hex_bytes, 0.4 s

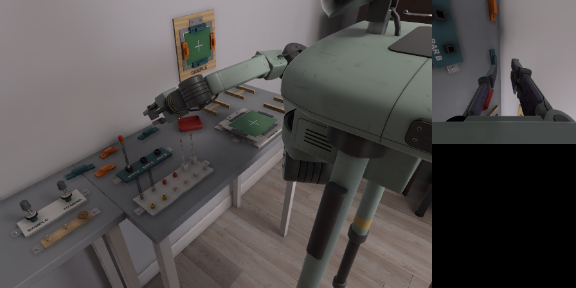R -214 439 785, -62 57 54, -43 -82 38, 28. Base. Camera 567, -2 58 82, 100 3 0

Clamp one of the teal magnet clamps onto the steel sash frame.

800800800800800800C439289697FF
